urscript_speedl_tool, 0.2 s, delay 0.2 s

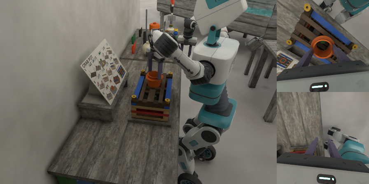R 344 672 1379, 0 100 0, 92 0 -40, 44. L 97 646 1101, 0 100 0, 56 0 -83, 84. Base. Camera 900, 0 58 81, 100 1 0

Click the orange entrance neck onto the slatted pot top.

speedl(in_tool([0.000, 0.000, 0.000, 0.00, 0.00, 0.00]), a=5) # right
rq_move(167) # right
speedl(in_tool([0.002, -0.005, 0.021, 0.00, 0.00, 0.00]), a=5) # left
rq_move(116) # left
set_base([0.000, 0.000, 0.00])
